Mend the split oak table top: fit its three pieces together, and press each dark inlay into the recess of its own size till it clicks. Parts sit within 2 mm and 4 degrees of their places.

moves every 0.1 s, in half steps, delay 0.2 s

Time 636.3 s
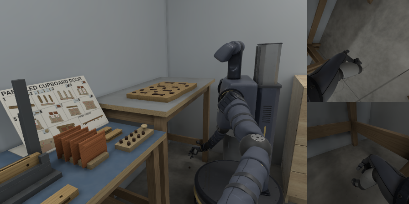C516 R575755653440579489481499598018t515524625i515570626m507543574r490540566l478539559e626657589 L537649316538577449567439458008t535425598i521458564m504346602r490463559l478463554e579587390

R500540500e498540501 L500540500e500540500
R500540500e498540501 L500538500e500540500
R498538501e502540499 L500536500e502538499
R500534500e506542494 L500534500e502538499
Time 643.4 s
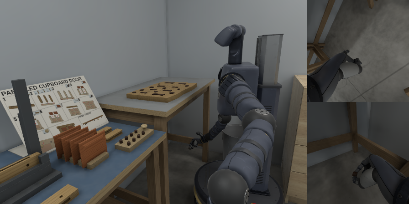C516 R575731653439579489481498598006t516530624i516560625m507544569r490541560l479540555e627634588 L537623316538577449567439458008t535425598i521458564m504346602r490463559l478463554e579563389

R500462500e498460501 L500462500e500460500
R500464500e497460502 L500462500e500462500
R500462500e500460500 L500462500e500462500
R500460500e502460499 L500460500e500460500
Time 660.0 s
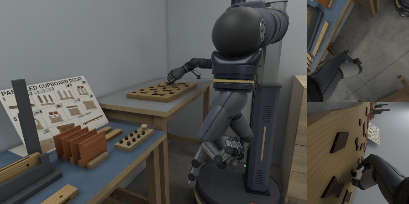C516 R527565595439562549438500422018t515524625i515570626m507543574r491540566l479539560e636538636 L537554316538577449567439458008t535425598i521458564m504346602r490463559l478463554e579493390

R497472502488500486500
R494468506482502476500
R493466507473502465500
R491470508465502458500
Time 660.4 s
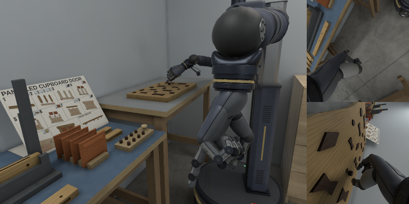C516 R527561595442568546438500422018t515524625i515570626m507543574r491540566l479539560e632535640 L537554316538577449567439458008t535425598i521458564m504346602r490463559l478463554e579493390

R490478511459504453500
R489482509457504449500
R488486510454504449500
R488490510454504449500e447500492
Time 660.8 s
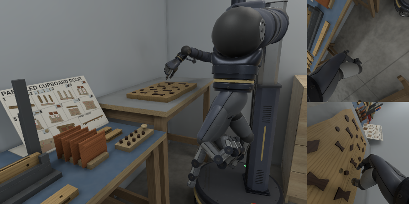C516 R526555597467590527436500423018t515524625i515570626m507543574r491540566l479539560e621528646 L537554316538577449567439458008t535425598i521458564m504346602r490463559l478463554e579493390

R489494512454504449500
R489496509454502451500
R489496509456504455500
R490500511460504457500
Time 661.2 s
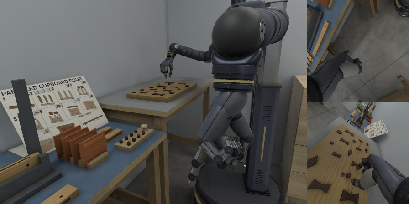C516 R525553598506600494434500425018t515524625i515570626m507543574r491540566l479539560e608526645 L537554316538577449567439458008t535425598i521458564m504346602r490463559l478463554e579493390

R492504510466502463500
R494506506470502469500
R496504505479502478500
R498502504487502484500
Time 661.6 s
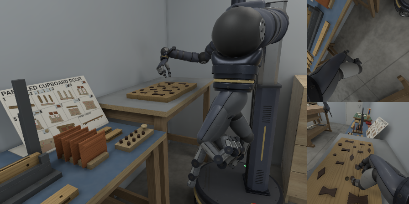C516 R524553599536586465432498427018t515524625i515570626m507543574r491540566l479539560e598528641 L537554316538577449567439458008t535425598i521458564m504346602r490463559l478463554e579493390

hold
R500500500499500498500
hold
hold
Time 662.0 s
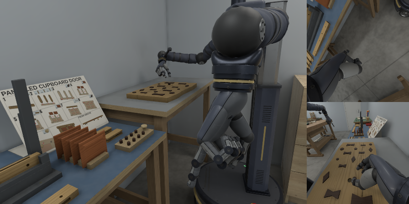C516 R524553599545577455431499428018t515524625i515570626m507543574r491540566l479539560e595528638 L537554316538577449567439458008t535425598i521458564m504346602r490463559l478463554e579493390

Lt499497497i500500502
Lt507494499i501497528r500502506l500500501
Lt513488495i504462554r499495537l500501517
Lt517482488i506409536r495452561l493482544
Lt513480482i505410507r492403538l484439543
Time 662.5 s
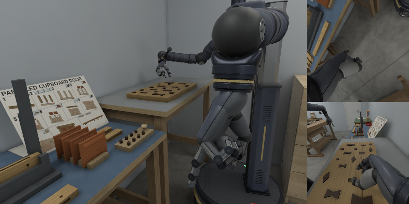C516 R524553599546577455431499428018t515524625i515570626m507543574r491540566l479539560e595528638 L537554316538577449567439458004t540421597i521459583m504346602r491465564l478463556e579493390

Lt506485484i503445483r494405502l481417512
Lt500491491i500484488l491436486
Li500499498m500501501
Lt501500500i498516508m500510509r500501500l501493494
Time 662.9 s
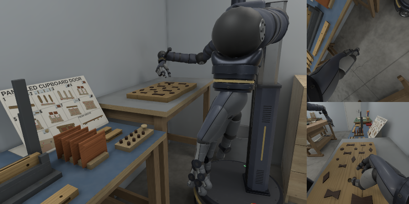C516 R524553599546577455431499428018t515524625i515570626m507543574r491540566l479539560e595528638 L537554316538577449567439458030t556400579i526364605m504346602r483369610l460394598e579493390

Lt505503501i497538510m500534517r502520510l502507506
Lt503503501i497547501m501556512r503542510l505527512
Lt504503501i499536493m501552500r503550499l507542506
Lt506504501r502537492l506539496
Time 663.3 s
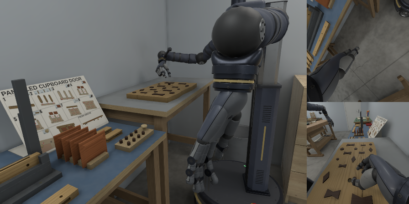C516 R524553599546577455431499428018t515524625i515570626m507543574r491540566l479539560e595528638 L537554316538577449567439458003t558400578i524393614m504372618r484376612l461385592e579493390

Li500506496r501517492l503523493
Lm500505497
Ll501503499
Ll500501499
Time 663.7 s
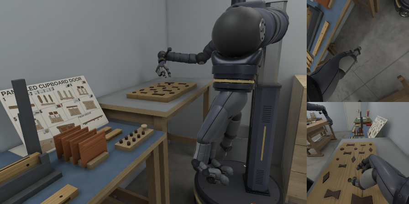C516 R524553599546577455431499428018t515524625i515570626m507543574r491540566l479539560e595528638 L537554316538577449567439458000t564404579i523419605m505413613r487421606l468430592e579493390

L498496501
L494492502498500501500
L488486500
L487480502498500501500
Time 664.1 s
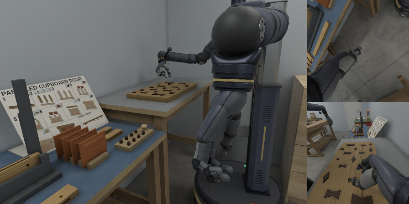C516 R524553599546577455431499428018t515524625i515570626m507543574r491540566l479539560e595528638 L537553316538577449567439458000t565404579i523419605m505416611r487422606l468432591e579493390

L479472504498498504500
L474468505496498505500e498482497
L468464506495500503500e494478499
L466460510495500503500e491480497
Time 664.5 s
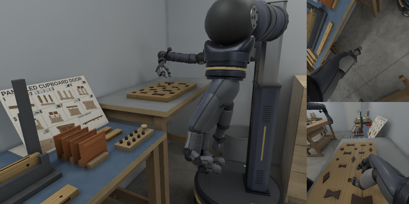C516 R524553599546577455431499428018t515524625i515570626m507543574r491540566l479539560e595528638 L533548317537577448569439459000t565404579i523419605m505416611r487422606l468432591e579491389

L459458515496500505500e489482498
L453454519496500505500e488480500
L448452522496500505500e485480503
L442452528496502505500e482480502
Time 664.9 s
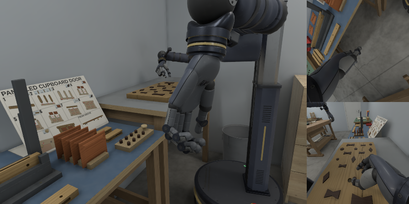C516 R524553599546577455431499428018t515524625i515570626m507543574r491540566l479539560e595528638 L524539319535576445570440461000t565404579i523419605m505416611r487422606l468432591e577487389

L438454536496502505500e483482504
L435456543497502507500e483484504
L430458550497504507500e479484504
Re502498499 L430462558499504506500e477486505
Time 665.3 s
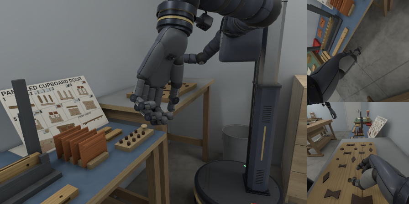C516 R524553599546577455431499428018t515524625i515570626m507543574r491540566l479539560e595528638 L511529326531576443573442462000t565404579i523419605m505416611r487422606l468432591e573483390

Re500502500 L428468566499504506500e476488506
L428474573502504506500
L431480581503504505500
L436486585504504507500
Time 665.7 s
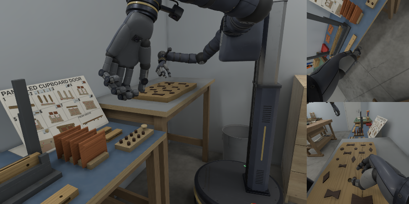C516 R524553599546577455431499428018t515524625i515570626m507543574r491540566l479539560e595528638 L495521340525577441574445460000t565404579i523419605m505416611r487422606l468432591e568479391

L440494587506506506500
L445500591508504504500e473510510
L452508594509502503500e477508508
L460512593511502502500e483506507
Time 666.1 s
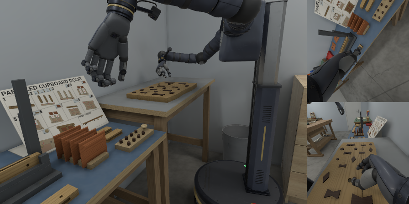C516 R524553599545577455431499428018t515524625i515570626m507543574r491540566l479539560e595528638 L481519359520580444575450456000t565404579i523419605m505416611r487422606l468432591e562479393

Re500498500 L469516592512502504500e479532509
L478520586514498503500e483544511
L483530597518496502500e486556512
L489540610521494503500e489562509
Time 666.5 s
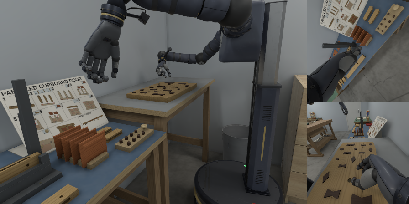C516 R524553599545577455431499428018t515524625i515570626m507543574r491540566l479539560e595528639 L473520376517584448575454452000t565404579i523419605m505416611r487422606l468432591e558481395

L500542605523490502500e497562507
L509538590523486502500e503558505
L517528563520486501500e511548502
L520520545517488501500e513538501
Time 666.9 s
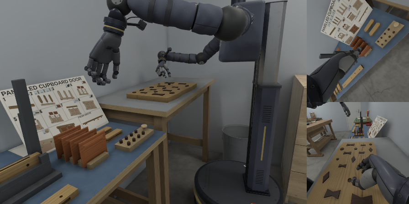C516 R524553599546577455431499428018t515524625i515570626m507543574r491540566l479539560e595528638 L471527396518590460577462449000t565404579i523419605m505416611r487422606l468432591e555490397

L522518533514488500500e519534500
L525516527514486500500e519534500
L528512520512484500500
L529508512510482501500
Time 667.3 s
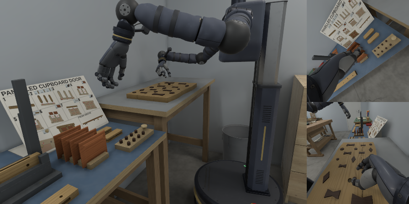C516 R524553599546577455431499428018t515524625i515570626m507543574r491540566l479539560e595528638 L475532405521594473582468453000t565404579i523419605m505416611r487422606l468432591e558499397

L532506505509482499500e529526497
L533506500509484499500e530516495
L531504496507484500500e530514495
L530502495506482498500e530512495
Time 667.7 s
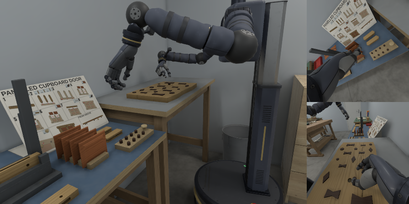C516 R524553599546577455431499428018t515524625i515570626m507543574r491540566l479539560e595528638 L482534408524596483588472462000t565404579i523419605m505416611r487422606l468432591e564506397

L531498492504484499500e528510496
L528496489504484499500e528508496
L526496488503484501500e526506495
R500500500 L524496489502488499500e524506496
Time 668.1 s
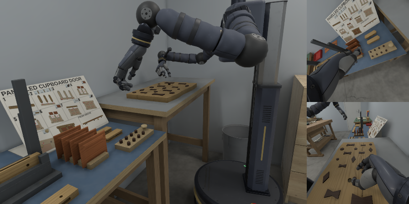C516 R524553599546577455431499428018t515524625i515570626m507543574r491540566l479539560e595528638 L489534407525596491592473472000t565404579i523419605m505416611r487422606l468432591e571509395

L522496490502490499500e521502496
L519496490500490500500e521500496
L518496491500490500500e519500497
L513496494500492500500e513500498
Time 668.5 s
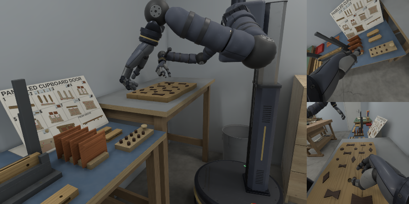C516 R524553599546577455431499428018t515524625i515570626m507543574r491540566l479539560e595528638 L494533405525597495595474481000t565404579i523419605m505416611r487422606l468432591e576510395

L508498495e509500499
L505500497500498500500
hold
hold
